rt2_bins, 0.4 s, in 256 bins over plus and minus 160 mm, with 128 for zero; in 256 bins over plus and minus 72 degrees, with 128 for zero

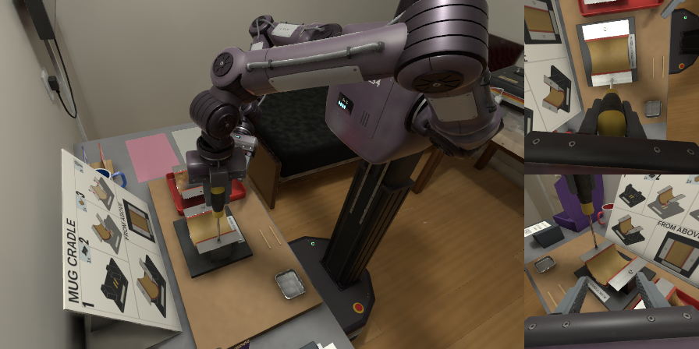R 441 -99 169, 59 66 -46, 74 -67 0, 70. L 524 58 256, 0 0 -100, -98 21 0, 29. Base. Camera 666 485 735, -37 -64 -67, -90 44 8

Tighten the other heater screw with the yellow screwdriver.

0 128 128 128 128 128 128 93 128 128 134 128 128 127 255 128 128 128
